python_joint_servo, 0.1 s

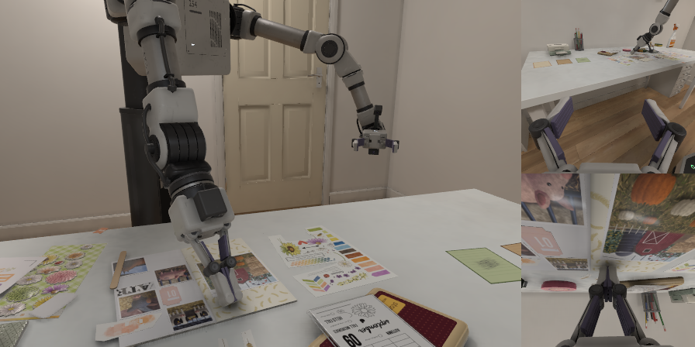R joints 96 39 72 -17 18 5, 615 -629 21, 57 -29 -77, 45 89 0, 0. L joints 79 7 55 95 -85 24, 637 112 78, 24 -97 -7, -97 -24 0, 96. Torso joints 706. Camera 851 -975 291, -46 85 -26, 88 48 0
right.servo_j([1.670, 0.685, 1.259, -0.303, 0.310, 0.085])
right.gripper.move(0.000)
left.servo_j([1.385, 0.131, 0.969, 1.653, -1.484, 0.417])
left.gripper.move(0.096)
torso.move(0.706)

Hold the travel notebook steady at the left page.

right.servo_j([1.681, 0.686, 1.312, -0.253, 0.346, 0.029])
left.servo_j([1.386, 0.131, 0.970, 1.653, -1.483, 0.417])
